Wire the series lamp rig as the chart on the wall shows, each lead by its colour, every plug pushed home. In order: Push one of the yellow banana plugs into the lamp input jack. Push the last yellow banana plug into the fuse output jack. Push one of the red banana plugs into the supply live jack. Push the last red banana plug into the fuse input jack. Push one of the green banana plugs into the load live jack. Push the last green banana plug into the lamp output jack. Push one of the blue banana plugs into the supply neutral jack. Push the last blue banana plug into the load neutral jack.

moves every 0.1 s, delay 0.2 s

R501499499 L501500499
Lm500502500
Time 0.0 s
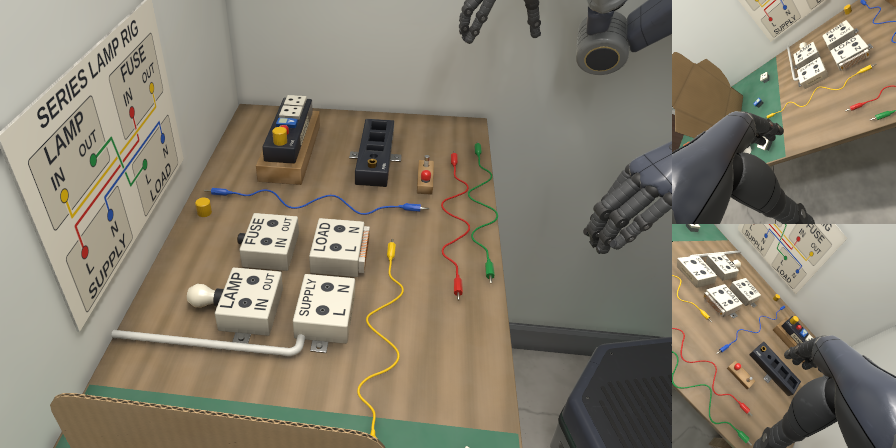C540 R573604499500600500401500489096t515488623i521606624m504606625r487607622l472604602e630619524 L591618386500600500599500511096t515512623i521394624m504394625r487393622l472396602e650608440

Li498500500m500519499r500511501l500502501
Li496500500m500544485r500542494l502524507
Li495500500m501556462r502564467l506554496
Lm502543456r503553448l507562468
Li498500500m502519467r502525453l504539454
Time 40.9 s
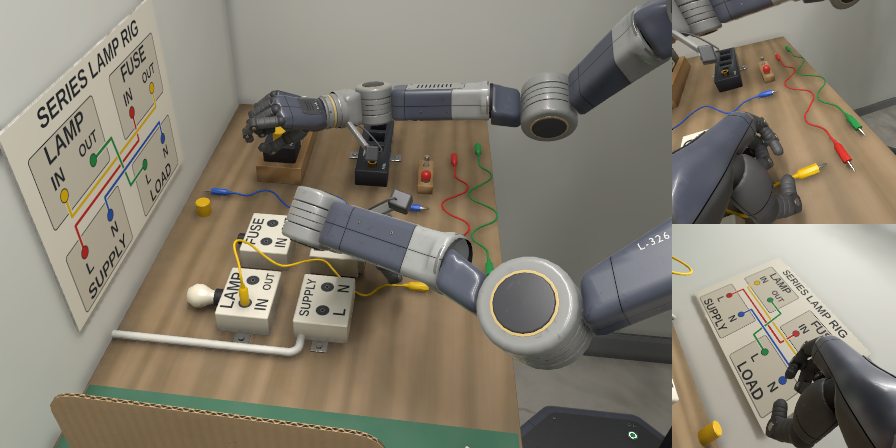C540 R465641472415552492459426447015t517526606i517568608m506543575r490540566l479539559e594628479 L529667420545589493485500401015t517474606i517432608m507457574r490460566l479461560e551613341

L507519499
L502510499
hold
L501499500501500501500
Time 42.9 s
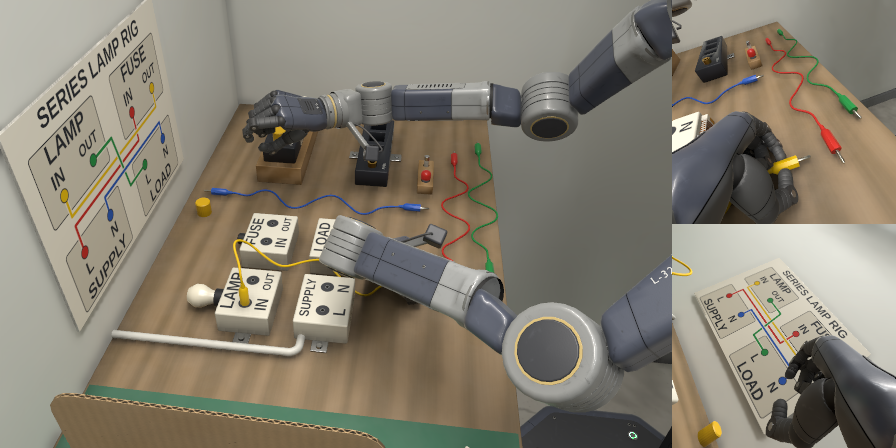C540 R465641472415552492459426447015t517526606i517568608m506543575r490540566l479539559e593628479 L533677420540591495487500401001t517466606i519443607m507457572r490460564l479461558e555618338

Lm500500497l500500498
Lt503483490i503517489m500500497r500500497l500500498
L501498499
L501490499m500500497r500499497l500499498
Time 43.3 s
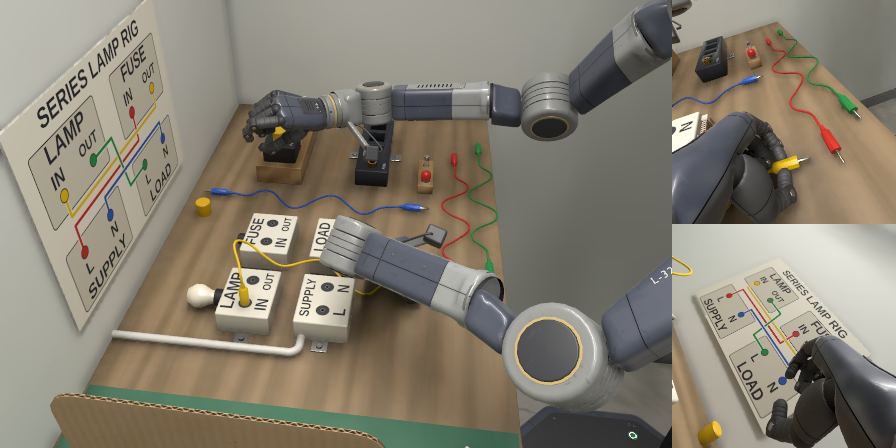C540 R465641472415552492459426447015t517526606i517568608m506543575r490540566l479539559e593628479 L534677420540591495487500401001t517466606i519444608m507457568r490460561l479460555e555618338

L499481500
L492471504500500503500
L484464508501500507500m500499498r500499498l500499498
L476463513502500515500
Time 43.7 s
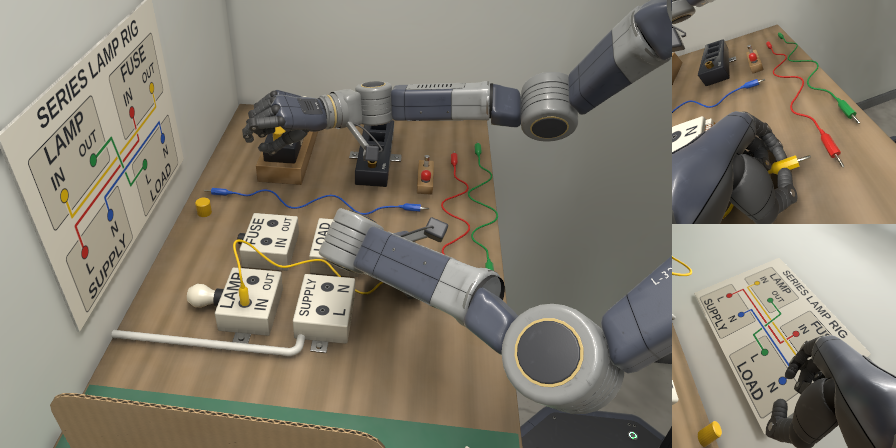C540 R465641472415552492459426447015t517526606i517568608m506543575r490540566l479539559e593628479 L533673420540592495487500401001t517466606i519444608m507457565r490459558l479459553e554617337

L470467516503501523500e486480500
L468472517504501527500m500499499r499498499e488481499
L468477517504500529500
L468480517504500529500
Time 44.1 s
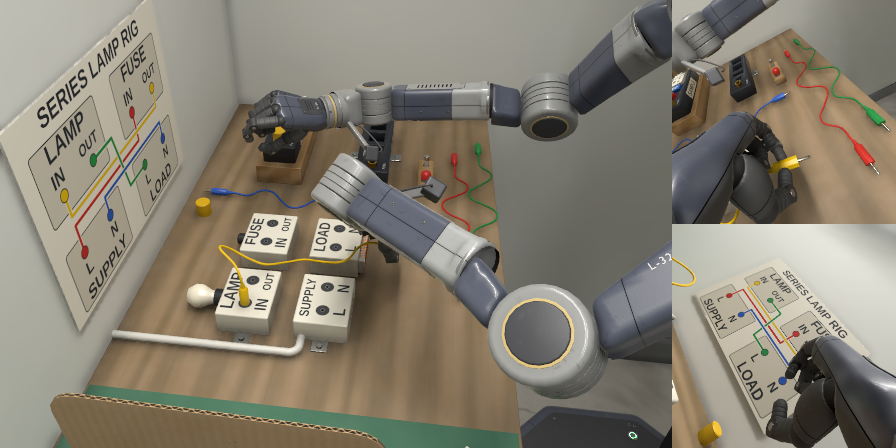C540 R465641472415552492459426447015t517526606i517568608m506543575r490540566l479539559e593628479 L522659425519598497486500401001t517466606i519444608m507456563r490458556l478458551e549610337

L467483518504501529500
L466486518504501529500
L465488518504500529500
L465491519505500529500e498498508
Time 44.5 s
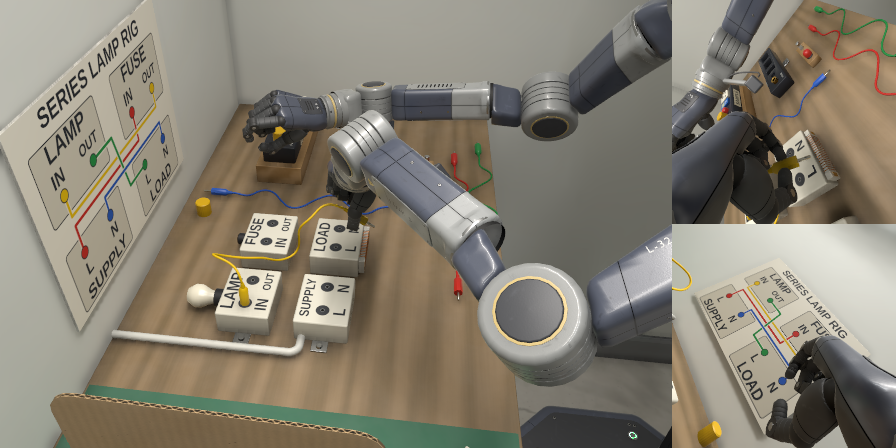C540 R465641472415552492459426447015t517526606i517568608m506543575r490540566l479539559e593628479 L506650433477597503486500401002t517466606i519444608m507455563r490457556l478458551e546605338

L464495519505500529500
L461500519504500529500
L460506520504500528500
L465517518503501521500
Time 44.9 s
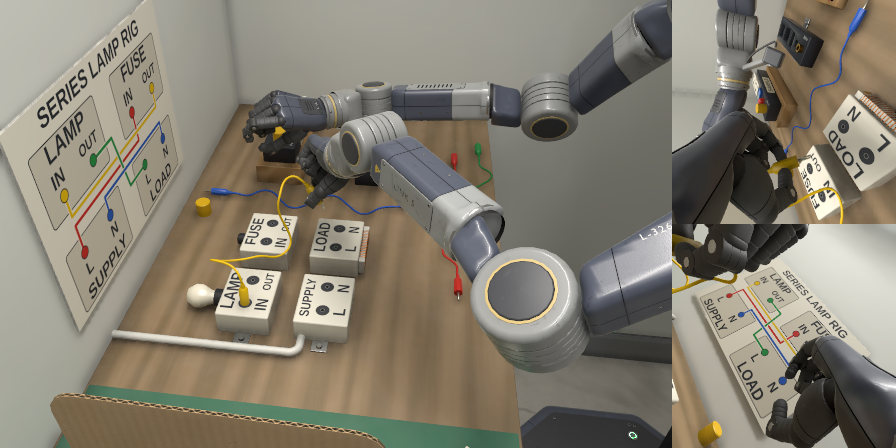C540 R465641472415552492459426447015t517526606i517568608m506543575r490540566l479539559e594628479 L488645442438578509485500401002t517466606i519444608m507455563r490457556l478458551e546604342

L473526514502501513500
L485528506
L495524500501499502500
L500514498
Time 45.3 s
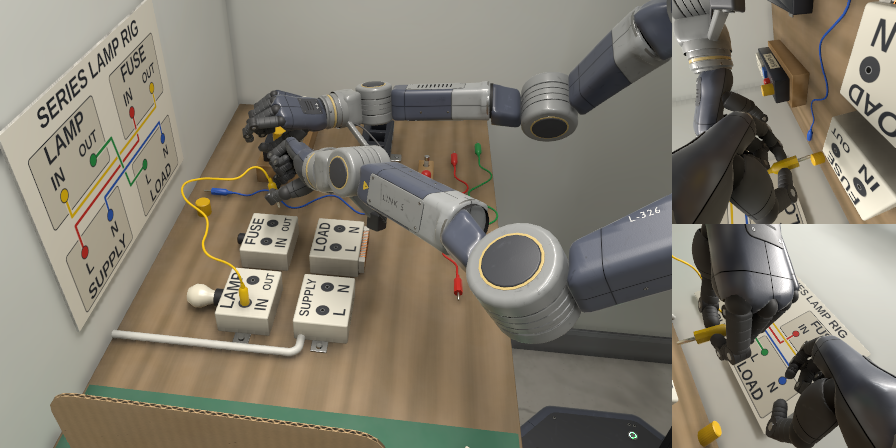C540 R465641472415552492459426447015t517526606i517568608m506543575r490540566l479539559e594628479 L472651451418555513484500401002t517466606i519444608m507455563r490457556l478458551e547606353

hold
L503500498
hold
hold
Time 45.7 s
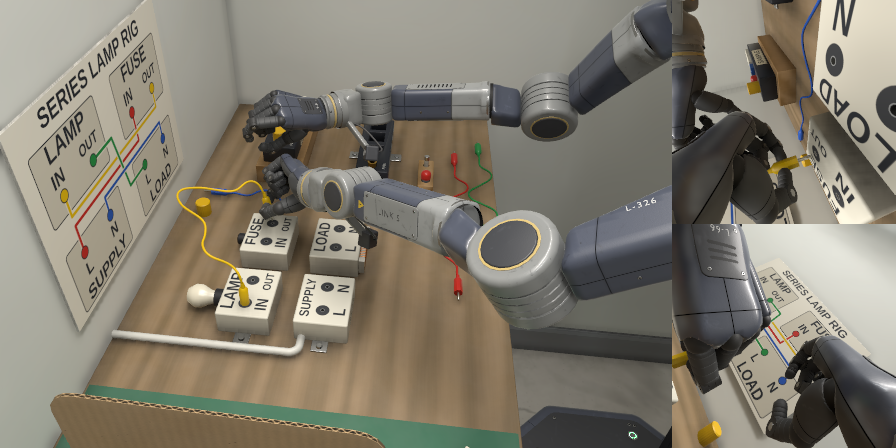C540 R465641472415552492459426447015t517526606i517568608m506543575r490540566l479539559e594628479 L470657452416553513485500401002t517466606i519444608m507455563r490457556l478458551e548607357

hold
hold
L503498498
hold
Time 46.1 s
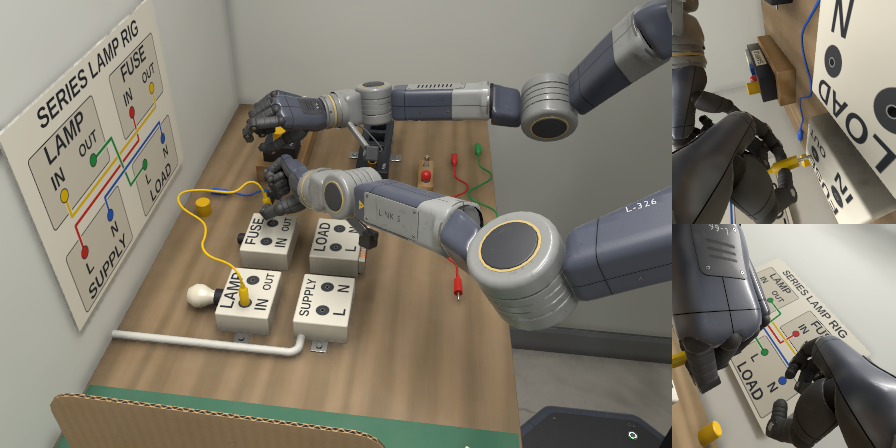C540 R465641472415552492459426447015t517526606i517568608m506543575r490540566l479539559e594628479 L470658451417554513485500401002t517466606i519444608m507455563r490457556l478458551e548607356

hold
hold
hold
L503501498
L502503498
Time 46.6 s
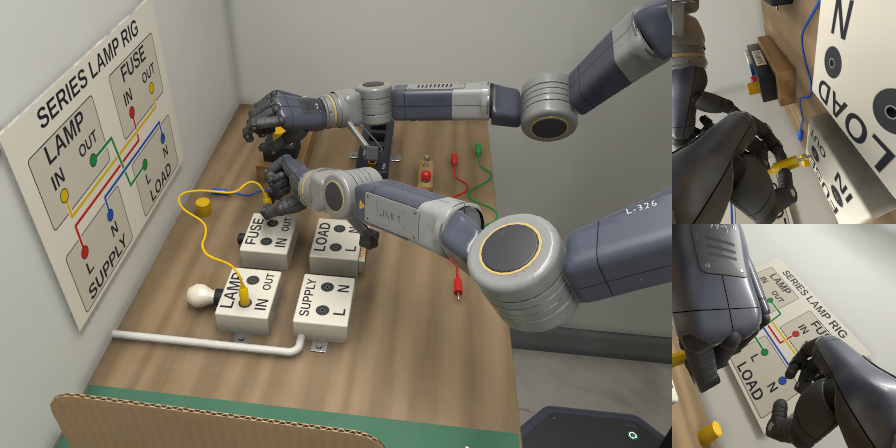C540 R465641472415552492459426447015t517526606i517568608m506543575r490540566l479539559e594628479 L470657451417554513485500401002t517466606i519444608m507455563r490457556l478458551e548607356

L502500498
L502496499
L502497499t504482489
L501499500
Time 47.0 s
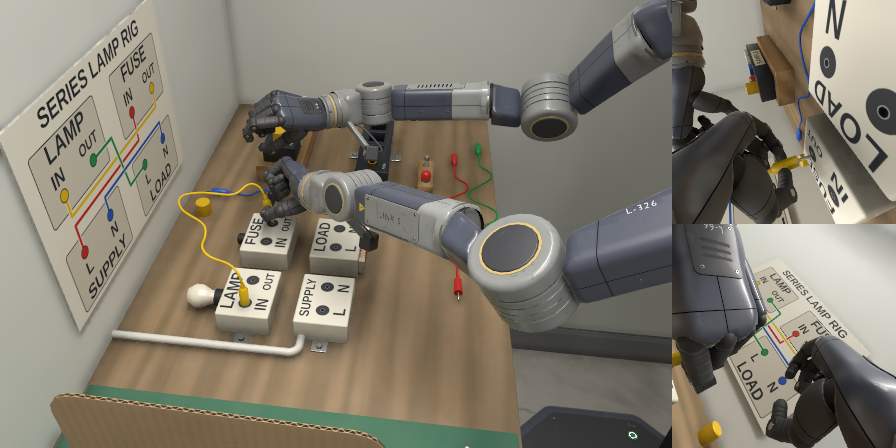C540 R465641472415552492459426447015t517526606i517568608m506543575r490540566l479539559e594628479 L470658451417554513485500401002t517466606i519444608m507455563r490457556l478458551e549607356

L501500501
L501501501
L501501500
L502501498
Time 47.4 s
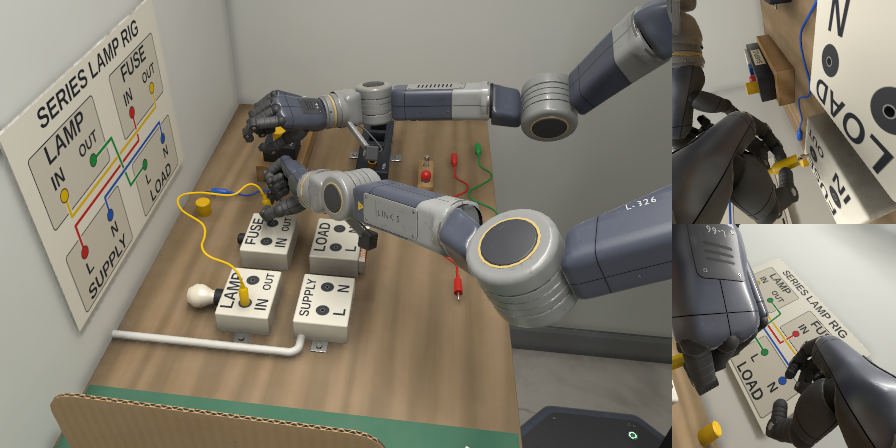C540 R465641472415552492459426447015t517526606i517568608m506543575r490540566l479539559e594628479 L470658452417554513485500401002t518466606i519444608m507455563r490457556l478458551e548606357

L502501498
L503502498
L503501499
L503502499
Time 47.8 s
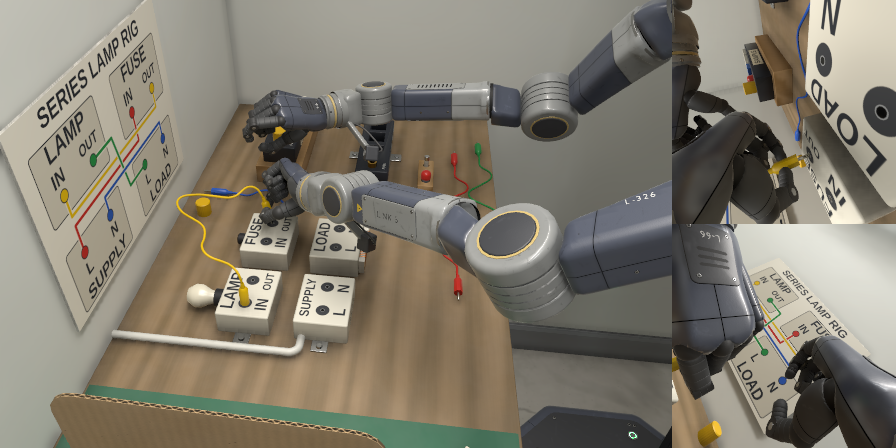C540 R465641472415552492459426447015t517526606i517568608m506543575r490540566l479539559e594628479 L470659452417554513485500401002t518466606i519444608m507455563r490457556l478458551e548605358

L503500499
L504499498
L505499498
L505499498
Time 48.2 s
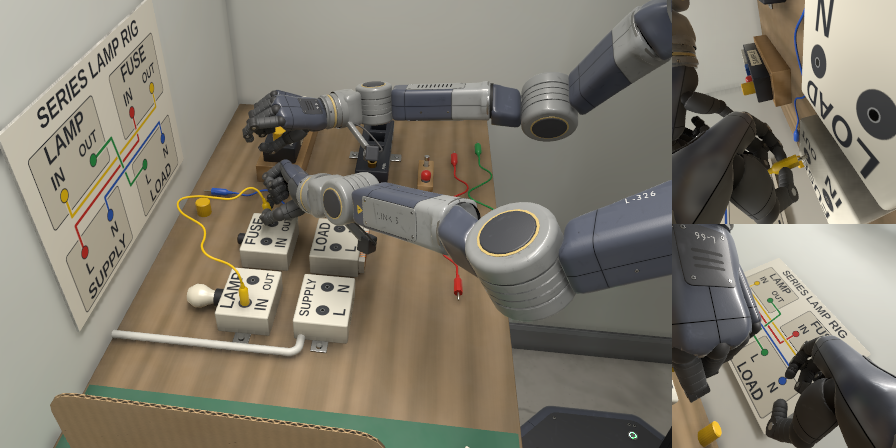C540 R465641472415552492459426447015t517526606i517568608m506543575r490540566l479539559e594628479 L470660452417554513485500401002t518466606i519444608m507455563r490457556l478458551e548605358

L506500497
L506500497
hold
hold
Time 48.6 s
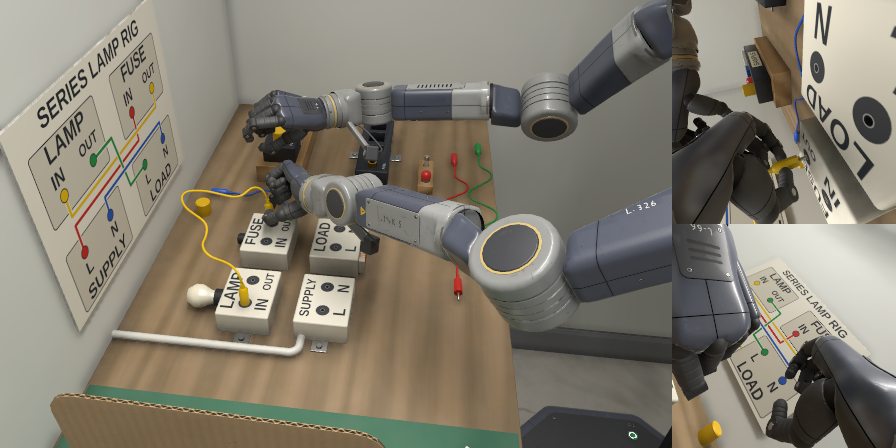C540 R465641472415552492459426447015t517526606i517568608m506543575r490540566l479539559e594628479 L471660451417554513485500401002t518466606i518443608m507455563r490457556l478458551e549608357

hold
hold
hold
L504501499t502479487i505520485
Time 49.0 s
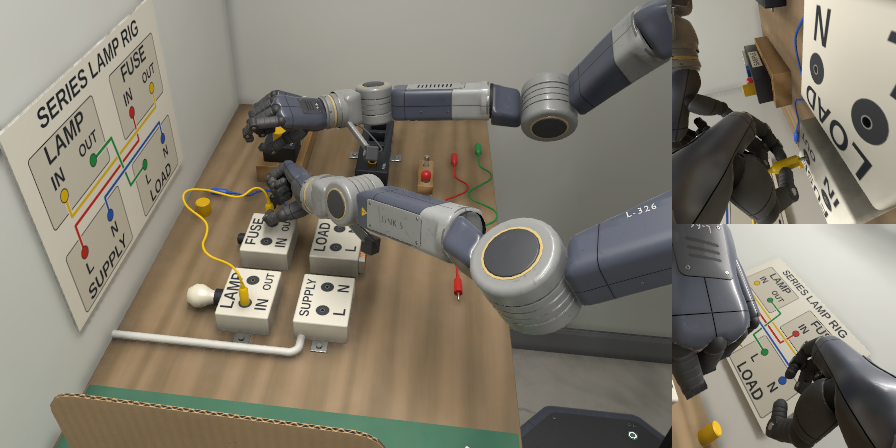C540 R465641472415552492459426447015t517526606i517568608m506543575r490540566l479539559e594628479 L471660451416553513485500401002t518466606i518443608m507455563r490457556l478458551e550609356

L504503499t503475483i506524481
L503506498t503474482i506525480
L503508498499500499500i506525479
L503507498
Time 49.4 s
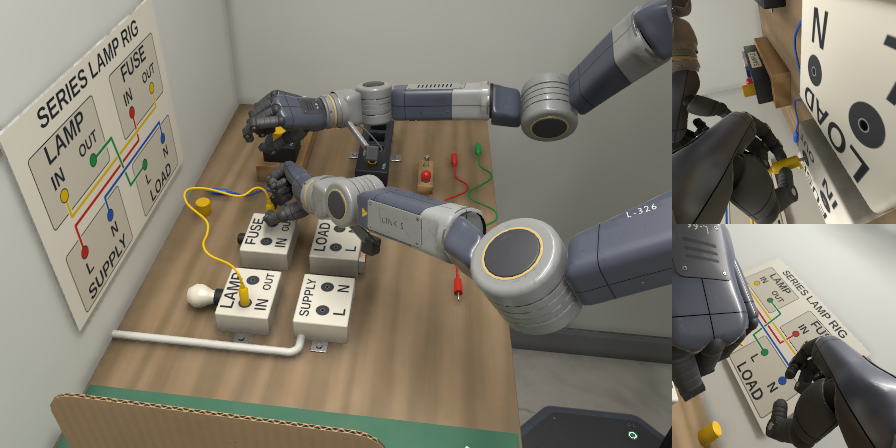C540 R465641472415552492459426447015t517526606i517568608m506543575r490540566l479539559e594628479 L471661451416553513485500401001t518465606i518443608m507455563r490457556l478458551e550609357

L503509498
L503511498
L503511497
L502512497
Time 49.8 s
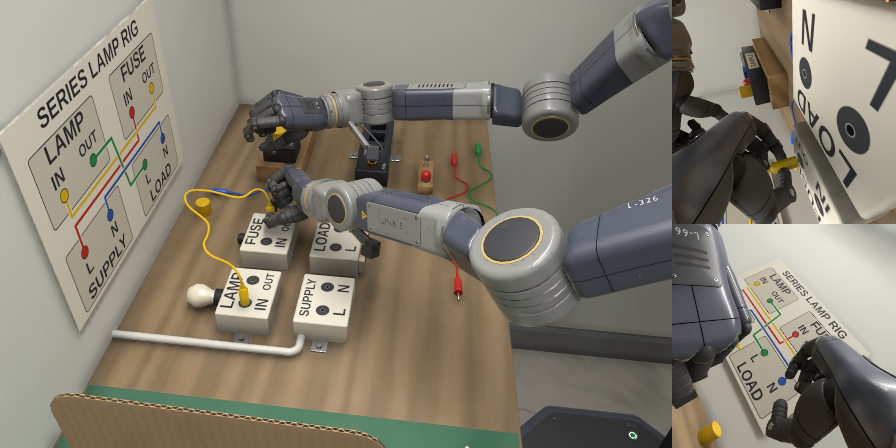C540 R465640472415552492460426447015t517526606i517568608m506543575r490540566l479539559e593628479 L471662451417554513485501401001t516465606i518443608m507455563r490457556l478458551e549607358

L502511497
L502513498
L502513498
L503514498
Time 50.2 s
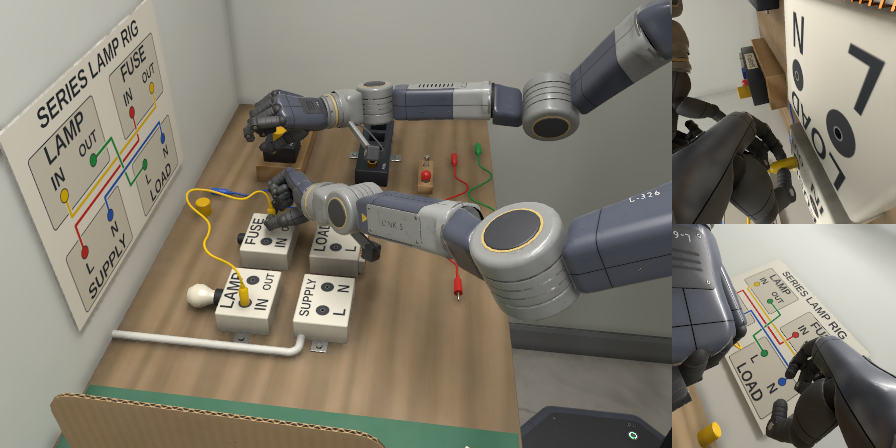C540 R466640471415552492460426447015t517526606i517568608m506543575r490540566l479539559e593628479 L471663451417553513485501401001t516465606i518443608m507455563r490457556l478458551e548605359

hold
hold
hold
R511498505 L502507497499500499500t504481489i504519487
R524496512499502498500 L502501496500500500500t501494497i501507497
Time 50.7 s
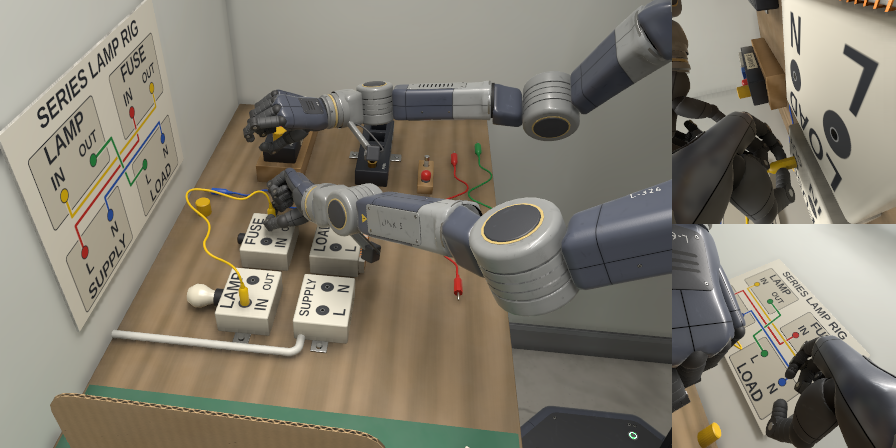C540 R465640471415552492460426447015t517526606i517568608m506543575r490540566l479539559e593628479 L471664451417553514485501401001t515465605i518443608m507455563r490457556l478458551e548605360

R537493517497505494500 L502499496t500501500i500499500
R545489518495507491500e546507516 Lt500503500i500498500
R546490513494508488500 L501500497t500504501i500497500
R542493507493509486500 Lt500505501i500496499m500500501
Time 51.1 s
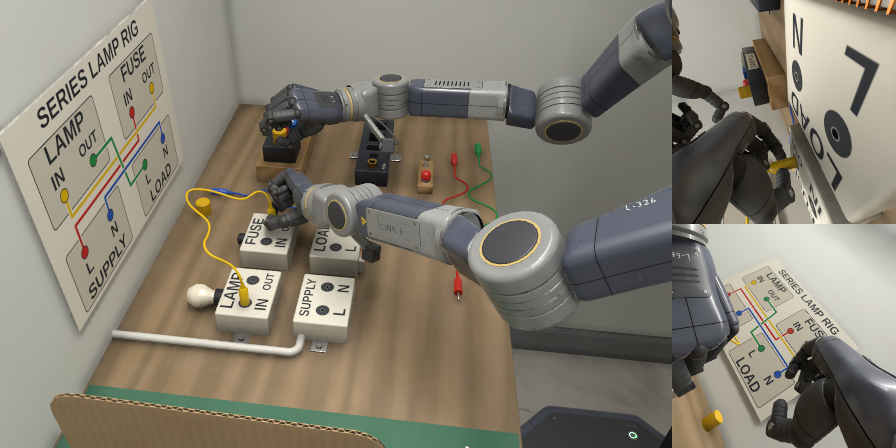C540 R477639477418557495452427451015t517526606i517568608m506543575r490540566l479539559e609632483 L472663451417554514485502401003t515466606i518441608m507455563r490457556l478458551e549608357

R539495504492509486500e534497513 Lt501508500i499490499m500501505r500501502l500501501
R540498499490509485500e529505496 L507495499500500500500t502505500i499491499m500502507r500502506l501502505
R542503493489509483500e525513481 L512490498i499495500m500502508r500502505l500502504e514524491
R543505489489510483500e521515473 L513486494m499500506r500502507l501502506e514523487
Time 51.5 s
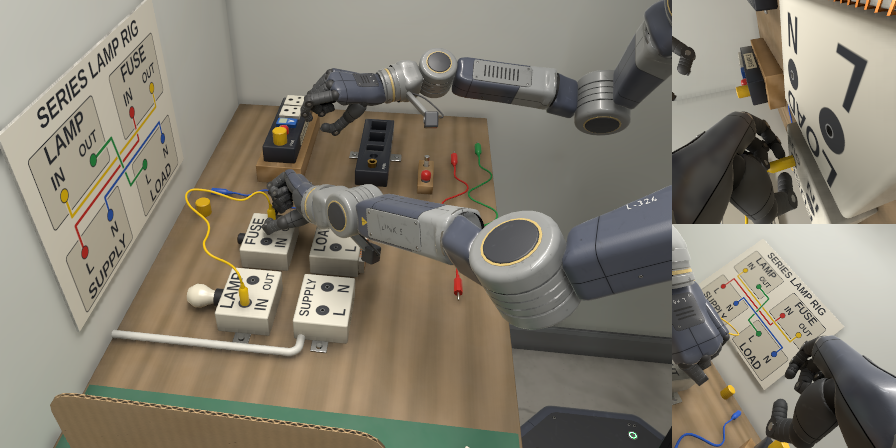C540 R493636481428569498436432464015t517526606i517568608m506543575r490540566l479539559e622632488 L471664450417554513485501401011t515471606i518436608m507455564r490457556l478458551e549608357

R547509483487510481500e518517463 L515479483502501498500i500501500m499500504e509517474
R549514476485510478500e514517455 L516474473504502496500r500501504l501500504e504510461
R544516472485508480500e508514454 L509478467506503493500m500500502l500500502e498499458
R537516472487506482500e503511453 L502487465508503490500e497494463
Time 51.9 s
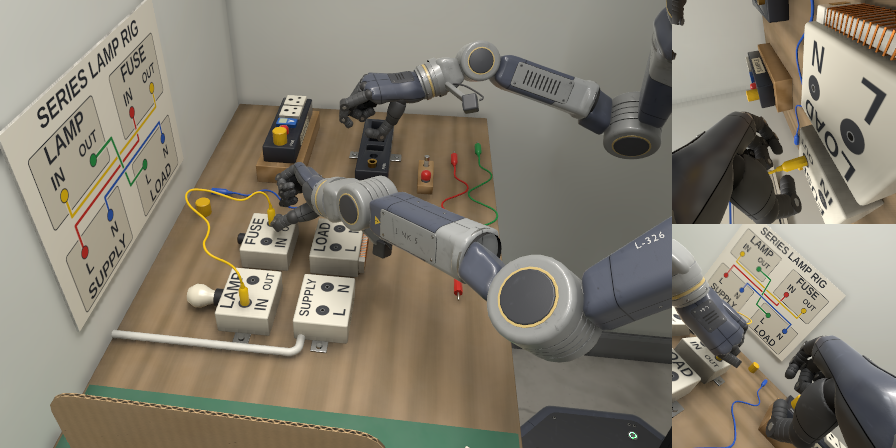C540 R513639476447584494417446485015t517526606i517568608m506543575r490540566l479539559e633639475 L476658448418555514484502401015t517474606i517431608m506457573r490460564l479461557e554617350

R532517472487505484500 L498491466510504489500r500500501e503500470
R527518470486504485500e484505428 L497492468511504490500e510508479
R525518468486503486500e484497433 L497491469511503490500e513512485
R527521463486502486500e495491444 L497491467513503490500e515512488
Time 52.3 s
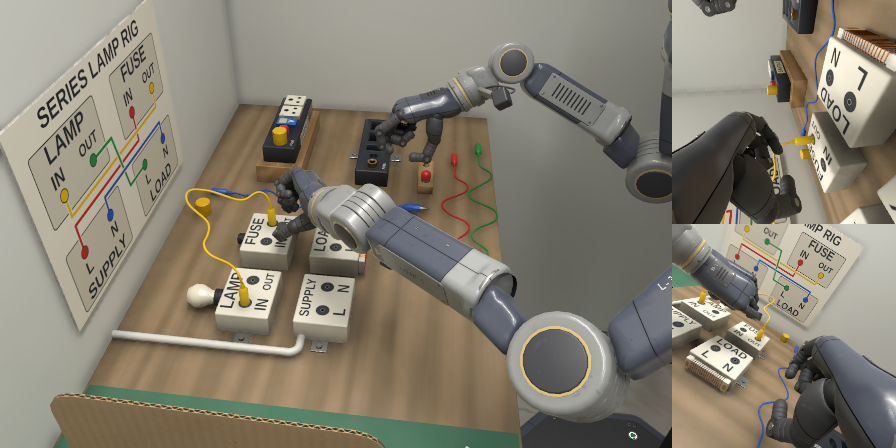C540 R530646464468593480405468505015t517526606i517568608m506543575r490540566l479539559e634644451 L478651433426563525481516403015t517474606i517431608m506457574r490460565l478461559e555618333

R530526457484501486500e502486445 L497490462516503490500e516513488
R530528455485500487500e505480444 L496489457519502490500e517513490
R526527457489500491500 L496489455521501490500e516512493
R520525464494500495500 L496490455522501491500e513509495
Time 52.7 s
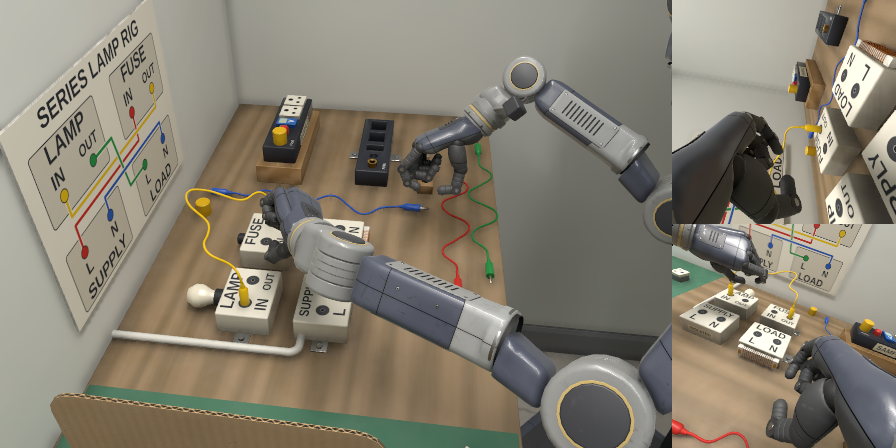C540 R541654448484591461402489514015t517526606i517568608m506543575r490540566l479539559e630641422 L477648419438566541481538410015t517474606i517431608m506457574r490460566l478461559e562623327

R512522475497500497500 L497491456521500493500e510507496
R505517486 L497491460517499495500e508504495
R502509495 L498492468510499497500e504501494
L499494478505500499500e501499495
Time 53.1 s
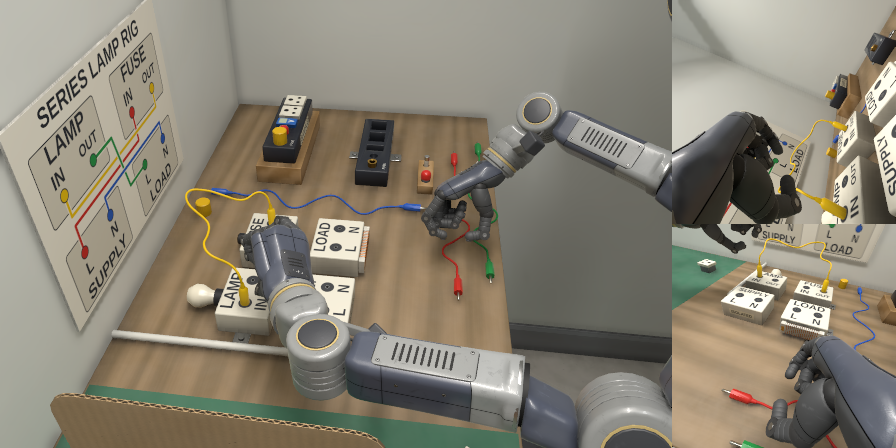C540 R550665432492587450401500515015t517526606i517568608m506543575r490540566l479539559e634631403 L475643400446557562487567427015t517474606i517431608m506457574r490460566l478461559e568628324

L500497490e499498497
hold
hold
hold
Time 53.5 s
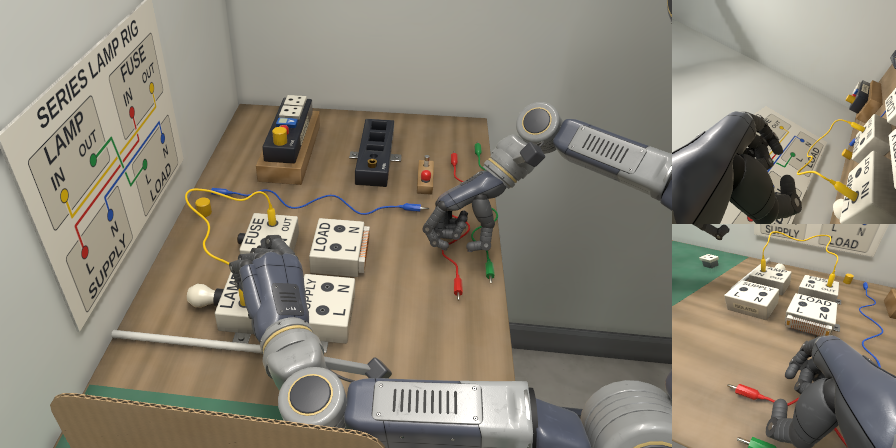C540 R550668431493587450401500515015t517526606i517568608m506543575r490540566l479539559e635630402 L474640390447552568489575434015t517474606i517431608m506457574r490460566l478461559e570628322

hold
L500499501
R501500502 L500500502
L500500502
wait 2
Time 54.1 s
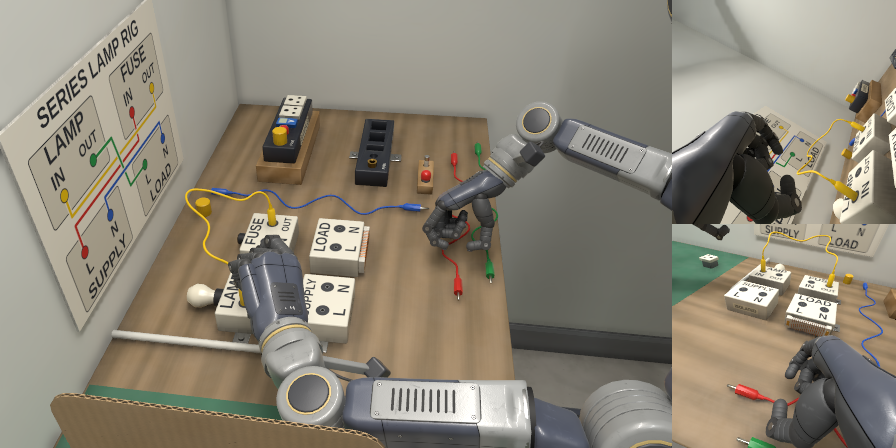C540 R550668431493587450401500515015t517526606i517568608m506543575r490540566l479539559e635630402 L474641390447552567489574434015t517474606i517431608m506457574r490460566l478461559e569628322

hold
R500503491
R500507480
R500512474
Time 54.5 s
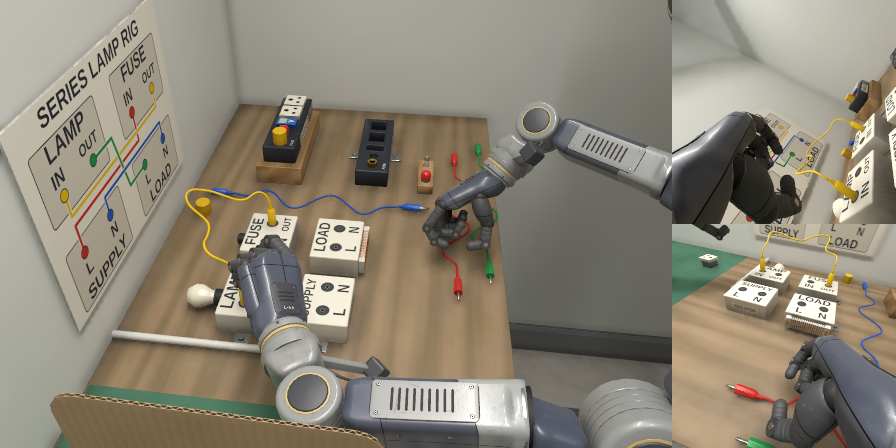C540 R550668431493587451401500515015t517526606i517568608m506543575r490540566l479539559e635630402 L474641390447552567489574434015t517474606i517431608m506457574r490460566l478461559e569628322

R501516475
R501516483500500501500
R500514492e501496496
R500509498
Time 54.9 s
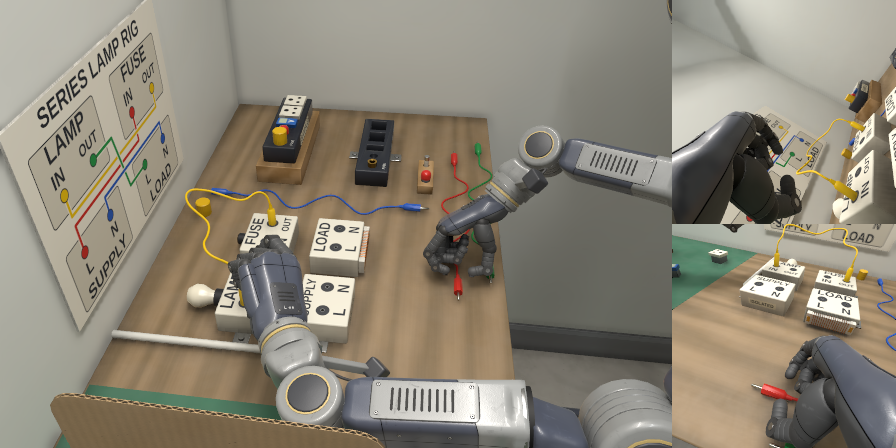C540 R550674420492587450401500515015t517526606i517568608m506543575r490540566l479539559e640625397 L474641390447552567489574434015t517474606i517431608m506457574r490460566l478461559e569628322

hold
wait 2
R501500501t500505500i500495500
R501501501
R502502501
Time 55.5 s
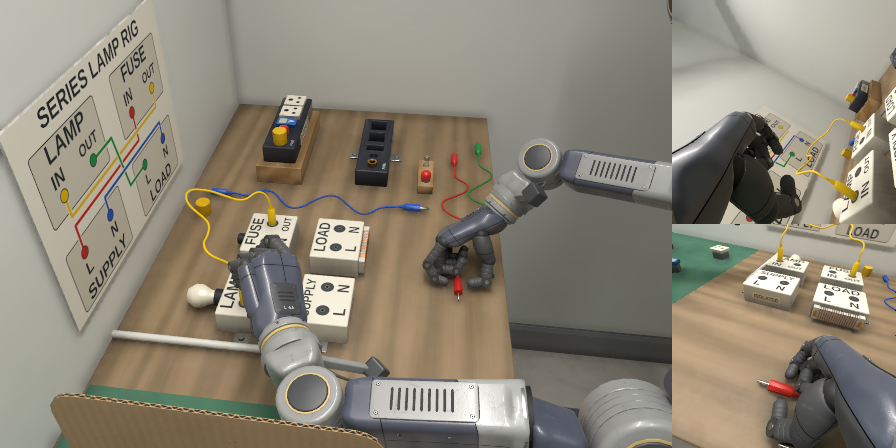C540 R549677419492586450401500515015t517526606i517568608m506543575r490540566l479539559e639624396 L474641390447552567489574434015t517474606i517431608m506457574r490460566l478461559e569628322

Ri500495500
Rt500501500i501495500
Rt500501500i501495500
Rt500503500i501495500
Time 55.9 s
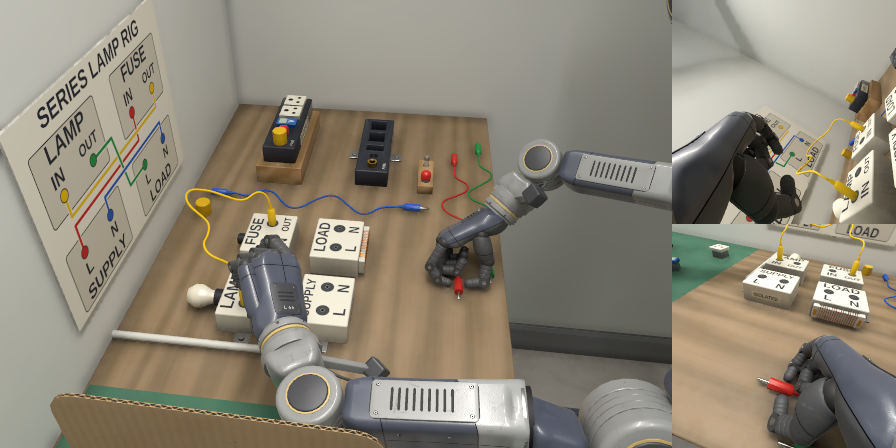C540 R550677420492586450401500515008t517530606i518563608m506543574r490540566l479539559e640624396 L474641390447552567489574434015t517474606i517431608m506457574r490460566l478461559e569628322

Rt500504500i500495500
Rt500503500i499500500
Rt501506497i501493496m500500498r500500499l500500499
Rt502514493i503486492m500500497r500500497l500500497
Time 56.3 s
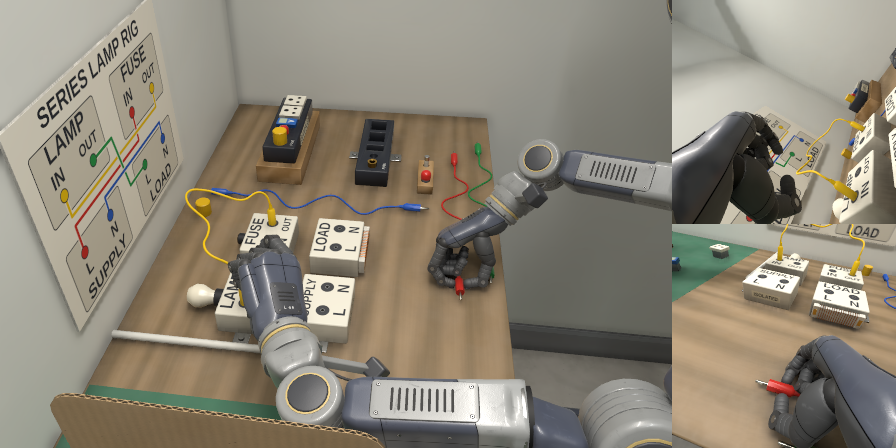C540 R550677420492586450401500515003t517532607i519558609m506543575r490540566l479539559e640624396 L474641390447552567489574434015t517474606i517431608m506457574r490460566l478461559e569628322

Rt502518489i504481488m500500497e496498497
Rt501514493i503486492m500500497r500500497e491494492
Rt501509496i502490495m500500497r500500497l501501498e487491488
R501497500t501508496i502491496m500500497l501501498e486490488
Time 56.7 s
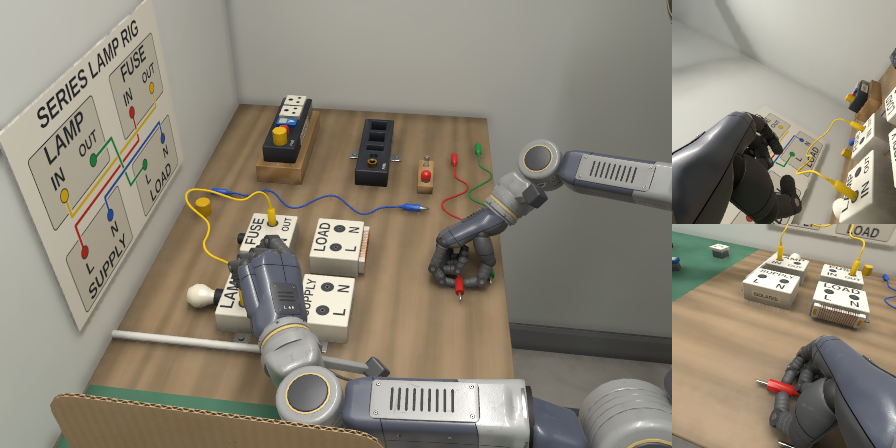C540 R550677420492586450401500515001t518534606i519557608m506543572r490540564l479539557e639624396 L474641390447552567489574434015t517474606i517431608m506457574r490460566l478461559e569628322

R501489500m500500497r500500497l501501498e491492491
R501480498501499500500m500500497r500500497l500500498e498493493
R501471487504497500500e506489491
R502465473507493499500m500500497r500501497l500500498e512484488
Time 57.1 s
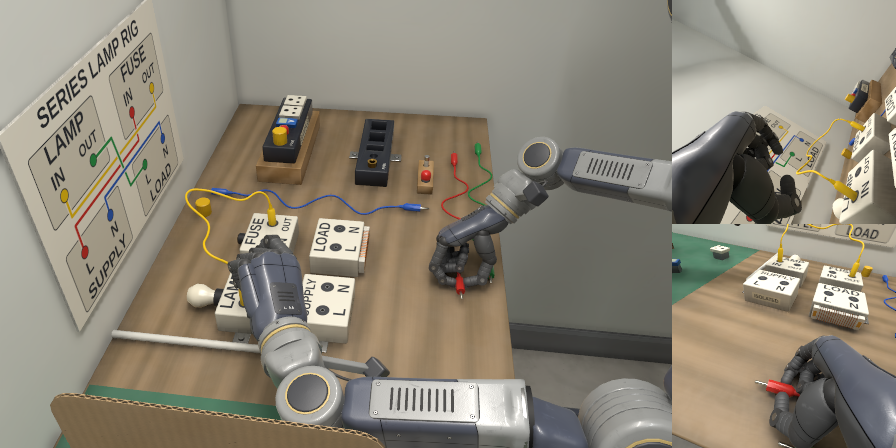C540 R550675419492586450401500515001t518534606i519557608m506543568r490540561l479540555e634620391 L474641390447552567489574434015t517474606i517431608m506457574r490460566l478461559e569628322

R502469464513486499500e511476483
R500475462519481500500t501511495i501489494m500501497l500501498e506467479
R495478464521479502500t501509495i501490494r499501499e503467480
R489481470521479503500t501509496i501491495e501485491
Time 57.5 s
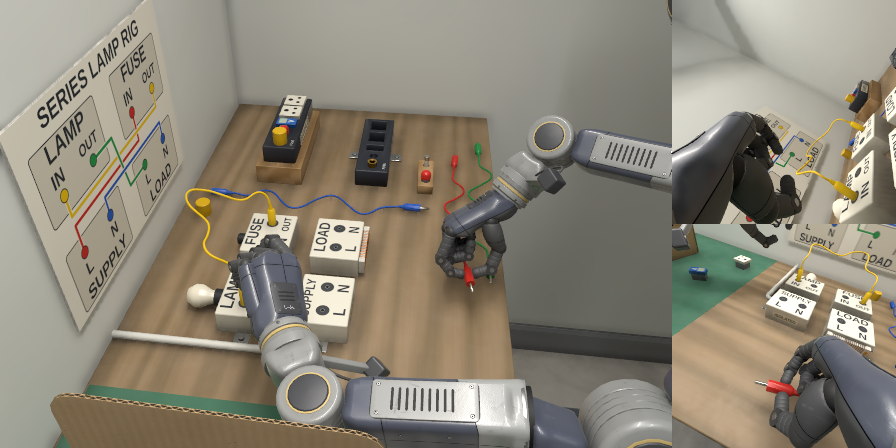C540 R550663410498592460400500503001t518534606i520557608m506543565r490541557l479540552e638613386 L474641390447552567489574434015t517474606i517431608m506457574r490460566l478461559e569628322

R479485480521479505500m500501499r499501499l500501499e496516508
R472489489521479506500r500501499e487537521
R470495498520480508500t501510495i501490494e480535521
R469498504519480510500t501512494i501488493
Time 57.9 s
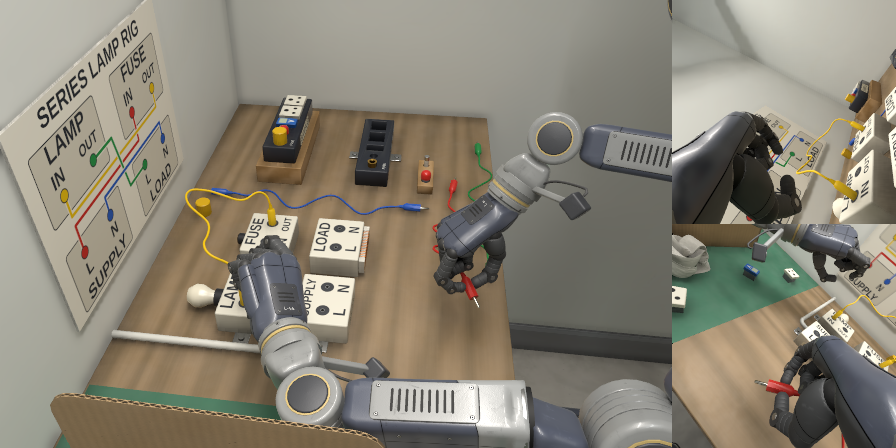C540 R544655398502600492404499472002t518534607i520557608m506545563r490542556l478541551e638607382 L474641390447552567489574434015t517474606i517431608m506457574r490460566l478461559e569628322

R468498506518479511500t501514493i501487492r500501500
R469498506517479513500t502515491i502485490
R469498506516479514500t502517490i501484489e485514513
R470497505515479515500t503519489i502483488e486513514
